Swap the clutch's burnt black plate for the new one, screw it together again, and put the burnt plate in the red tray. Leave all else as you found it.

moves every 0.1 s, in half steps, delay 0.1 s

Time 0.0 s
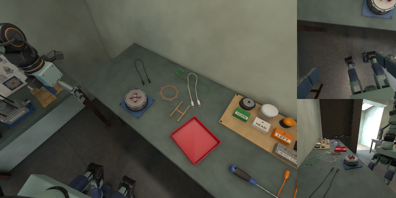C557 R404611329500600501594500467138e396521244

hold
B501500495
B504500483
B508500467
B512499452
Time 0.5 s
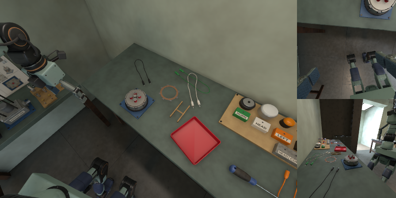C557 R408611330500600501593500464138e397521245

B515499440
B517499434
B517499432
B516498435
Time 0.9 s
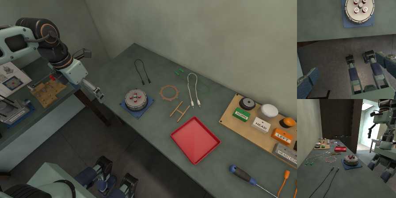C557 R430611332500600501585500447138e403521249

B514499442
B512499453
B508500468
B504500484
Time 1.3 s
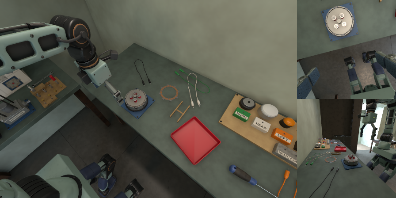C557 R450611329500600500575500434138e411521253

hold
hold
hold
hold
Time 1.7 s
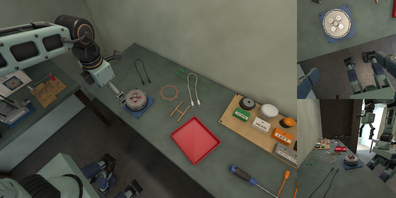C557 R452611329500600500574500433138e412521253

R511504495499496498460
R525508487498490497460
R547518477495482493460
R568524465492476491460
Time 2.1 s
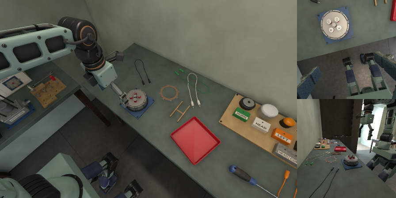C557 R455612327502600499578498437127e412522253

R587530457488468489460
R599536450486462488460
R603538448485460486473
R606536446484460487500
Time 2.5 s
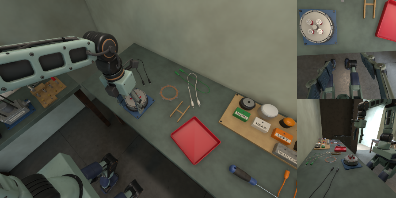C557 R475619317511599492591486460070e416522256

R603536448482462488500
R603536448482462488500
R604536447480462489500
R606536446479462490500
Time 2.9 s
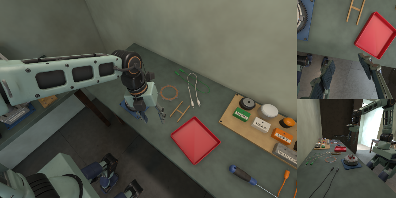C557 R494626307521596484596477486065e423524260

R607538447477462492500
R607536447477462492500
R604536447477462492500
R604536447475464493500
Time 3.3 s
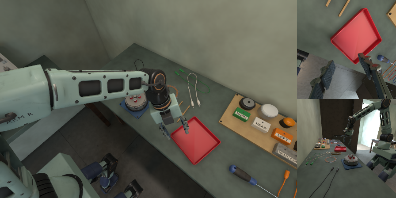C557 R520635293533591475594473522065e433529266

R606536449473464492500
R606536449473464492500
R604534447472466495500
R607536447471466496500
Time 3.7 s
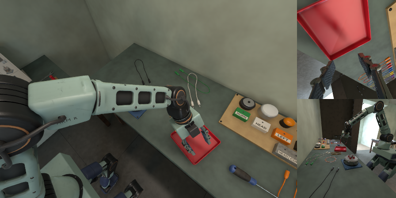C557 R542643281544584468582477552065e444535271

R605536451471468496500
R604534450469468497500
R593530455473472497500
R577526464476478497500
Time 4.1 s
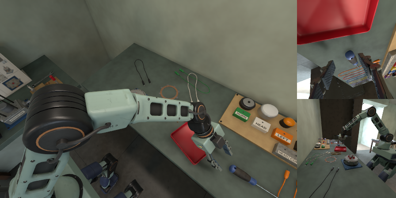C557 R565651269552576461567492573065e458546274

R553516475483484497500
R534510486489490498500
R515502494
R504502499
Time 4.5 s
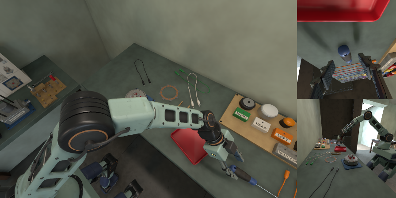C557 R575654264556571458560501580065e466554276

hold
hold
R507510495500498500500
R514522488
R522530482500498500500
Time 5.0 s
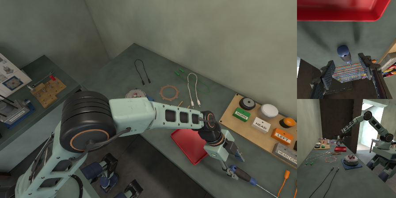C557 R575655264557571458559500580065e466555276

R522532482
R520528484
R518522487
R510512493
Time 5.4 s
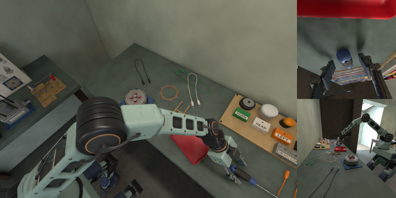C557 R580662260557571458559500581065e471560275

R502504499
hold
R500498500502500499460
R500500500502500499460
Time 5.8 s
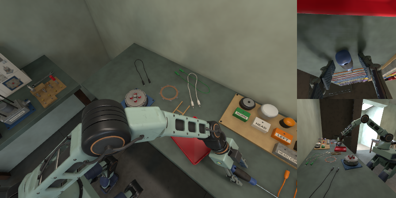C557 R581663259557571458558500581065e472561275

R500500500500500500460
R500500500500500500460
R500500500500500500460
hold
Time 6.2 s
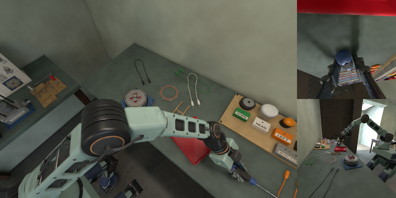C557 R581663259558571459558499581033e472561275

hold
hold
R498486501
R492470503502500503500
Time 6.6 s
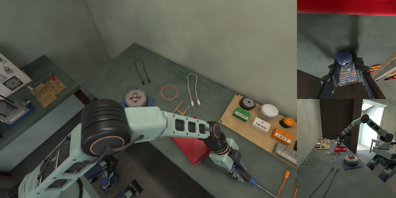C557 R581663259558571459558500581032e472561275

R477446509508500511500
R460428516515500521500
R436416527523500533500
R420414536530500543500
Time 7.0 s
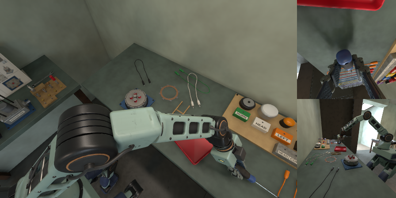C557 R575651262550579465558500581032e468553268

R411414540534500549500
R409416541537500553500
R409418541541500559500
R410424536545500564500
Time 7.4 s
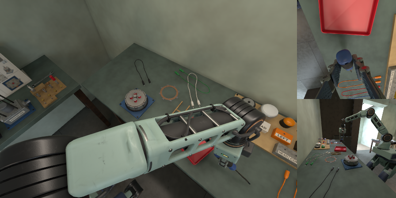C557 R556632270518598488559500581032e464543252

R414432531546498566500
R417444528546498566500
R421462523546500566500
R426480520546500566500
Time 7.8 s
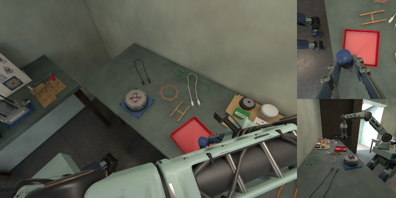C557 R540620276477596517558500581032e471549242

R437510515543500562500
R451538510538500554500
R471546503525500536500
R487536499513500518500
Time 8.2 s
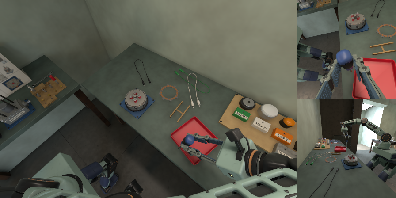C557 R526623280438565545559500581032e482564234

R496516501505500507500
hold
hold
hold
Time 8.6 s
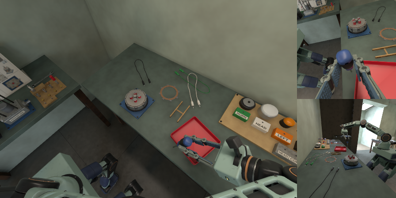C557 R525626280435560547559500581032e485570232

R500502500
R500506500
R500508500
R500510500
R500512500
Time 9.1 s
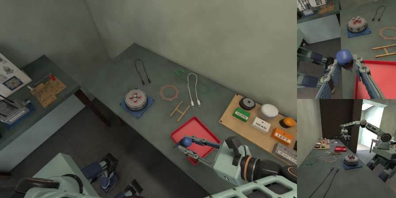C557 R525627280435560547559500581032e485570232

R500512500
R500510500
R500510500
R500500500
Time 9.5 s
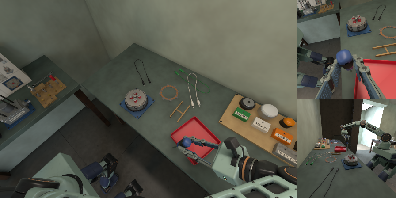C557 R525629280435560547559500581032e486570232

hold
hold
hold
hold
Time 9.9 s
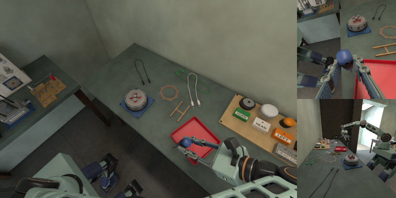C557 R525629280435560547559500581032e485570232

hold
R500502500493500490500
R498504501484500477500
R498504504475500464500
R501502504468500454500
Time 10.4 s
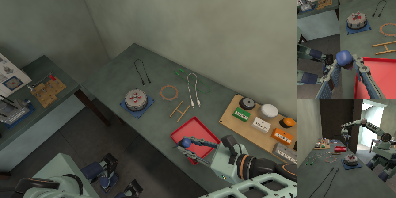C557 R524629280440566544559500581033e483565232

R499502506465500449500
R496502505466500451500
R496502505470498457500
R498502504476498466500
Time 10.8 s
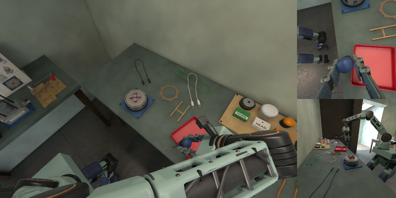C557 R524628281467591524559500581033e466544239

R499502503488500479500
hold
hold
hold
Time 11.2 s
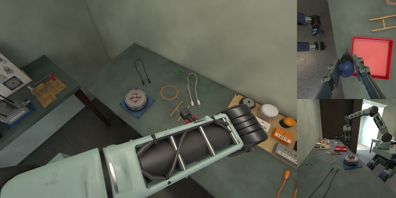C557 R523628281482598513558500581032e457537242

R499490503499500498500
R499474506499504498500
R489448515496520501500
R479432529492540503500
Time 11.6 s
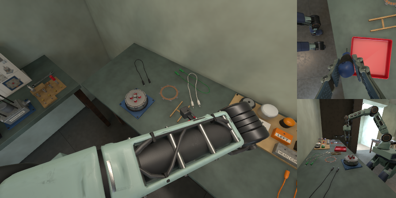C557 R523626281483598512559500581032e456536243

R464436550486568505500
R450448569481594508500
R444464578480606509500
R446476577480608506500
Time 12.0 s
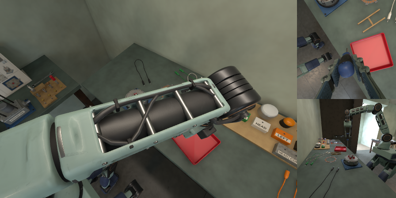C557 R518614289485598511585507552032e447531248

R448484575482608505500
R446486577485608506500
R444488578486610505500
R447486574485610503500
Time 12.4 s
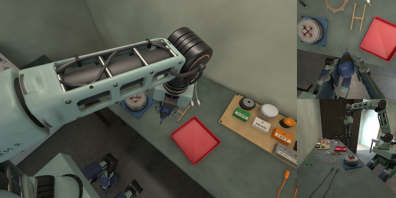C557 R504608309489599508592513462032e439529256

R447486574487610502500
R446486577490610502500
R445486575490610502500
R445486575490610502500
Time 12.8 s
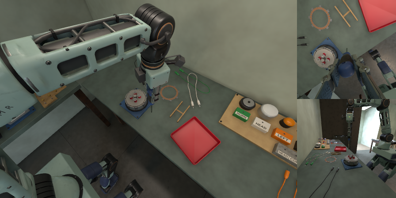C557 R493605325493600506534508406032e434528262

R446486577490612500500
R446488577492612498500
R446488577493610497500
R445490575495610496500
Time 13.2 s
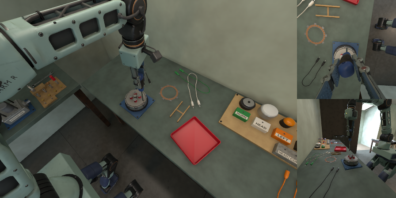C557 R481603342497600503454501411032e430530271

R448494573495606496500
R454502564498596497500
R473514541499560498500
R489520515500524500500
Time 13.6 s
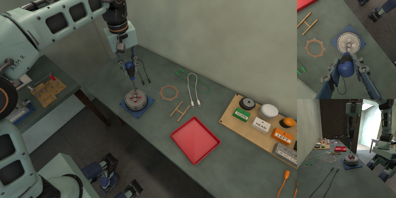C557 R470601358500600500405500469032e426533282

R500514500
hold
hold
R500500500500502500500
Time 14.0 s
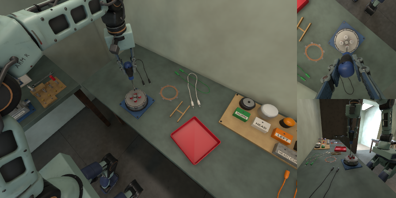C557 R469604360500600500402500479032e426534283

hold
hold
R499504498
R499508496500498500500
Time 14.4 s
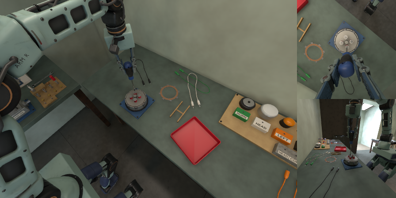C557 R469604360500600500402500480032e426534283

R499508496
R500508500
R500508500
R500508500
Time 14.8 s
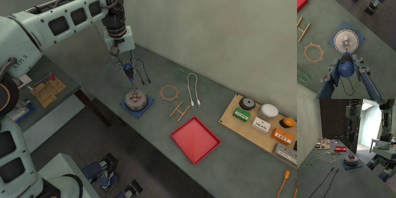C557 R469606359500600500402500479032e425534283

R500508500
hold
hold
R501508502500452500500
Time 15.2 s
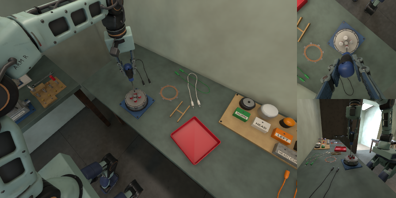C557 R469606359500600501402500479032e425534283

R501508502500404500500
R501508502498388501500e521502492
R500508500498386501500
R500506500501388502500
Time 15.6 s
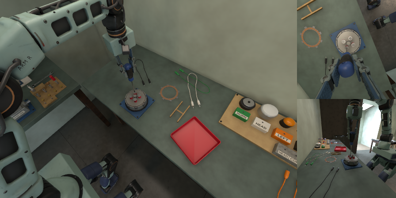C557 R468607359500600500428500430032e428534282

R499506498501384502500
R500506500498384501500
R500506500498382501500
R499506498498384501500
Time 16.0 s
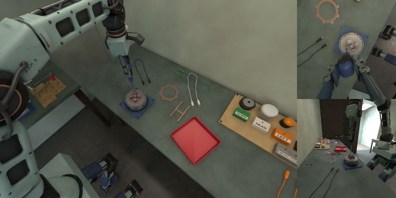C557 R468607359500600500505500400032e431534280

R501506497500384500500
R501506497498386501500
R501506497498388501500
R502506496498384501500
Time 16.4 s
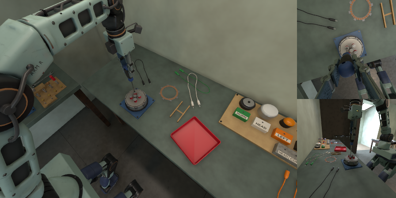C557 R468607359500600500579500438032e434534279

R502506496498384501500
R503504498497386499500
R503504498499386498500e523508494
R503504498499384498500
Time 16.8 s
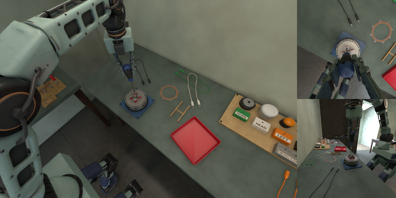C557 R468607359500600500598500519032e437535277

R505504497500384500500
R503504498500386500500
R503504498500384500500
R504504499499384498500
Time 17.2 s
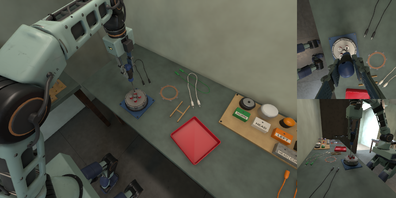C557 R468607359500600500550500586032e442536275

R504502499500394500500
R503496498500432500500
R502488499500482500500
R499486498499544498500
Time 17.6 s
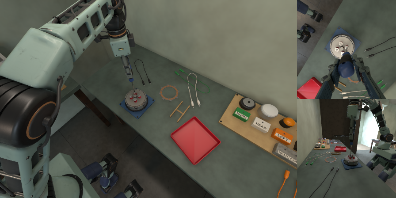C557 R468607359500600500484500599032e445538274

R497494499499594498500
R497500502499616498500
R498500501499620498500
R498498501499618498500
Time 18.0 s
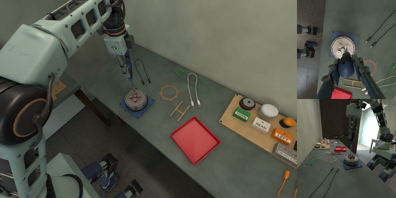C557 R468605359501600500537500593032e442536275

R498498501500618500500
R498498501500620500500
R500498500500620500500e489496505
R498498501499620498500
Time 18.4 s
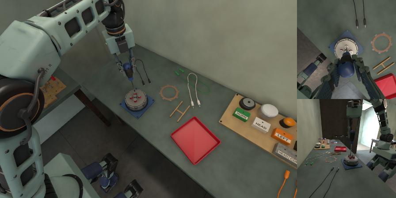C557 R468605359500600499591500541032e437535277

R499500503499618498500
R499500503499618498500
R501500502502618499500
R502500499502620499500
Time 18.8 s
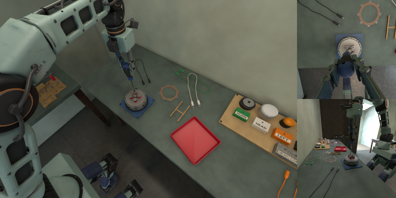C557 R468605359500600499583499445032e434535279

R500498500499618498500
R501498502499620498500
R501500502500618500500
R500500500500618500500
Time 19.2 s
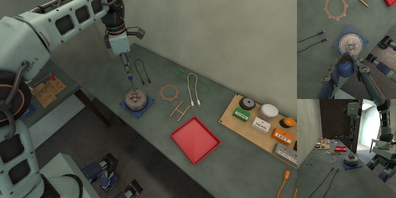C557 R468605359500600499507499400032e431534281

R502498499499620498500
R502498499501618497500
R500498500501616497500
R500500500500602500500e494500502
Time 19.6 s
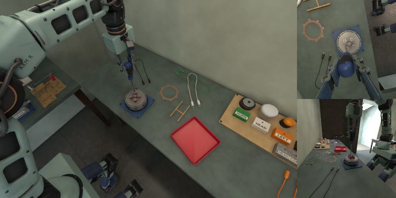C557 R469604359500600500427500431032e427534282

R500502500500580500500
R503510498500544500500
R499516498500516500500
hold
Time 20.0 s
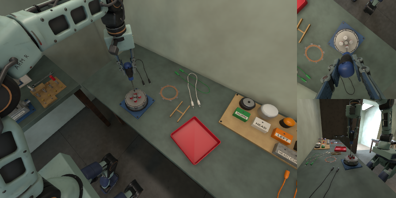C557 R469605359500600500401500483032e426534282

R500504500
hold
hold
R500504500500452500500
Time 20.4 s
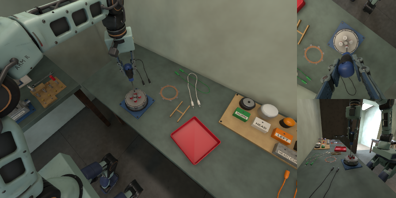C557 R469607359500600501401500484032e426534282

R498504501500404500500
R500504500500386500500
R500504500498384501500
R500504500498384501500
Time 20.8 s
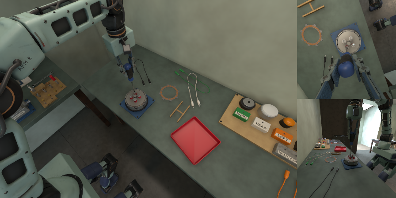C557 R468607359500600501432501426032e428534281

R500504500498384501500
R500504500498382501500
R501504497498384501500
R501504497498382501500
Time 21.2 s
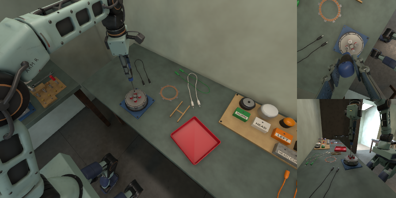C557 R468606360500600500512500401032e431534280

R501504497498382501500
R501504497498384501500
R501504497498384501500
R502504496498384501500e523506491
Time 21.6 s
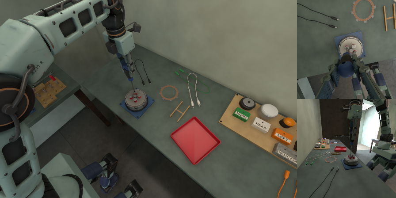C557 R468606359500600500584500446032e434534279

R502504496498386501500
R502504496498386501500
R502504496497384499500
R503504498499384498500
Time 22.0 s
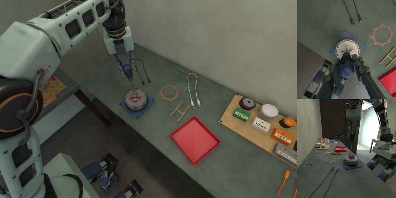C557 R468606359500600500596500528032e438535277

R503504498500382500500
R503504498500384500500
R504504499500384500500
R504504499498382501500
